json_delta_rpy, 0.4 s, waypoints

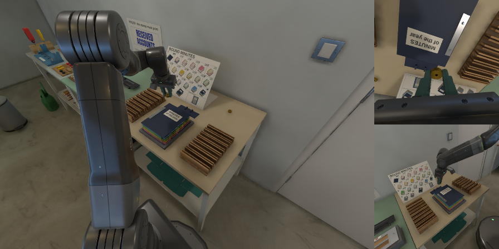R 471 -483 971, 13 -23 -96, 87 50 -1, 22. Base. Head -44 45. Camera -111 -58 1462, 50 -49 -71, -70 -72 0

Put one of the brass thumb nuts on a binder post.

{"arm": {"position": {"x": 45.8, "y": 10.0, "z": -76.4}, "rotation": {"roll": 0.0, "pitch": -0.3, "yaw": 6.1}, "grip": 0.00}}
